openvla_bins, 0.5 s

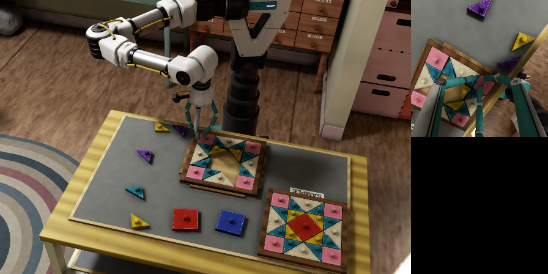R -21 -12 1605, -4 72 69, 19 -67 72, 22, tips 0 -17 200, 15 9 199, -15 9 199. Base. Camera 1992, 5 -72 -69

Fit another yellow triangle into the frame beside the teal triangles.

53 103 161 128 145 145 33 128 128 128 128 128 128 128 128 128 128 128 128
